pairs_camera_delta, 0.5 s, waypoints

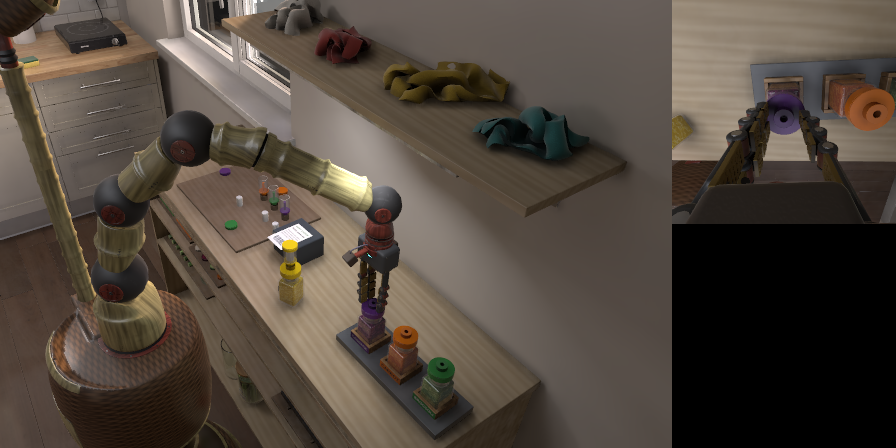R 91 180 1340, -2 80 60, 60 49 -63, 38. Base. Camera 1112, 2 -80 -60

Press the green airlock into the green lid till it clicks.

position x=-5 y=-18 z=-2 grip=+12 | base forward=+0 left=+0 turn_left=+0.0
